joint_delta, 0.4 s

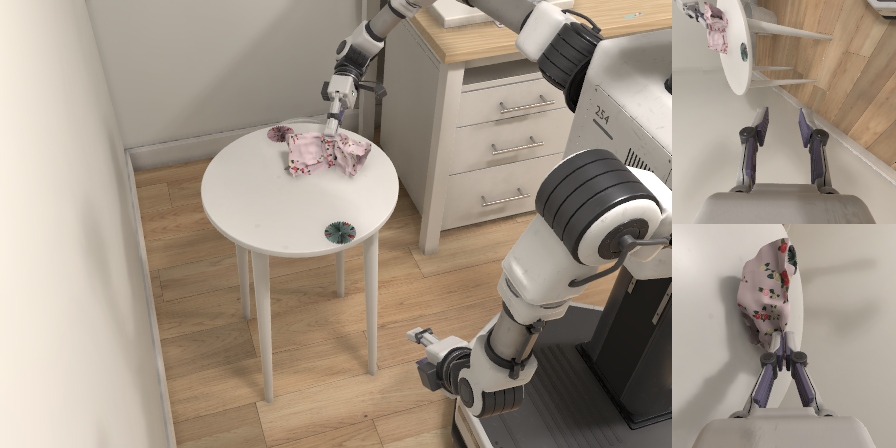R joints 121 77 73 24 -68 -43, 436 -566 690, 49 77 -40, 31 28 91, 2. L joints 123 3 117 88 -50 -78, 484 91 736, 7 -78 -62, -14 61 -78, 40. Torso joints 490. Camera 813 688 1662, -21 -69 -70, -96 29 0

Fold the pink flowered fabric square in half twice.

R455497476544453454499 L500500499499500501500
